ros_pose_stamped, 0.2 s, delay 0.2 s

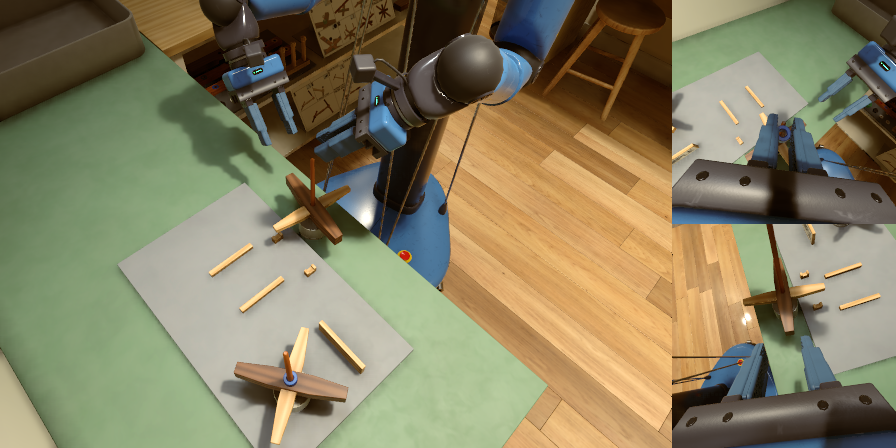R 400 -66 145, 22 60 -77, 94 -35 0, 42. L 444 72 240, 37 -64 -67, -87 -50 0, 18. Base. Camera 816 327 724, -46 -29 -84, -57 82 4
right_pose: {position: {x: 0.3997, y: -0.0656, z: 0.1453}, orientation: {x: -0.773, y: -0.537, z: -0.277, w: 0.195}}
right_gripper: {position: 0.0418}
left_pose: {position: {x: 0.4437, y: 0.0723, z: 0.2402}, orientation: {x: 0.792, y: -0.456, z: 0.351, w: 0.203}}
left_gripper: {position: 0.0176}
base: {forward: 0.0000, left: 0.0000, turn_left: 0.000}

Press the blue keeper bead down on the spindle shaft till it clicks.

right_pose: {position: {x: 0.4001, y: -0.0658, z: 0.1451}, orientation: {x: -0.773, y: -0.537, z: -0.276, w: 0.195}}
left_pose: {position: {x: 0.4530, y: 0.0532, z: 0.2146}, orientation: {x: 0.792, y: -0.456, z: 0.352, w: 0.203}}
left_gripper: {position: 0.0000}
base: {forward: -0.0001, left: 0.0000, turn_left: 0.000}
